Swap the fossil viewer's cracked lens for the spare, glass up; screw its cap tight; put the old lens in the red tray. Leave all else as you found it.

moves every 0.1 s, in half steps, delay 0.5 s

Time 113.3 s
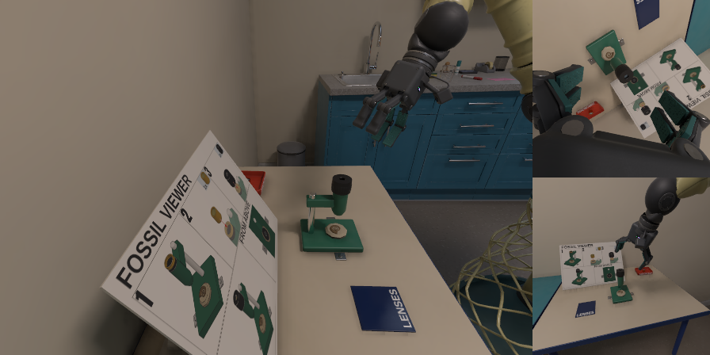C529 R555546383451585481440451437112e647447482

done
